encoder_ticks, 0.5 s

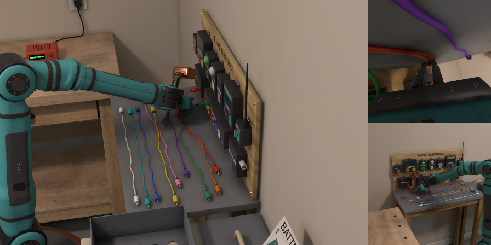R joints -33 3 116 70 34 -92, 607 489 18, 25 79 -57, -95 31 0, 13. Camera 698 -1391 1088, -4 85 -52, 100 3 -3
1677,2084,3364,2849,2435,1004,13

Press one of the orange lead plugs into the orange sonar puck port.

1696,2049,3380,2819,2458,1028,0
